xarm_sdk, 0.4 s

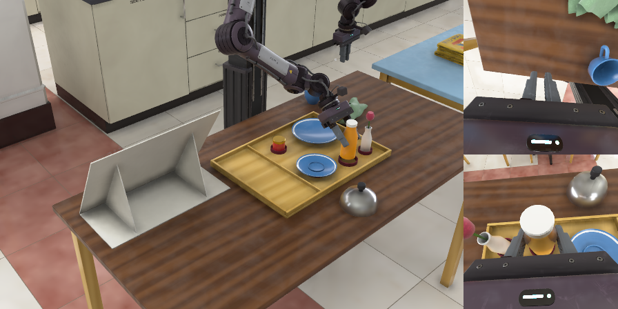R 458 -238 95, 73 -18 -66, -24 -97 0, 49. L 206 227 145, 0 8 -100, -23 -97 -8, 12. Base. Camera 1028 -1697 1062, -48 68 -56, 82 58 -1
right.set_servo_cartesian([458.5, -237.8, 94.7, 179.8, -48.5, -13.6])
right.set_gripper_position(381)
left.set_servo_cartesian([206.4, 226.7, 144.7, -175.6, 1.3, -13.5])
left.set_gripper_position(96)
base.move(0.0, 0.0, 0.0)

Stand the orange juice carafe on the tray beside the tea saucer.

right.set_servo_cartesian([460.3, -237.0, 79.0, 179.8, -48.5, -13.5])
right.set_gripper_position(305)
left.set_servo_cartesian([206.5, 227.1, 144.5, -175.6, 1.3, -13.5])
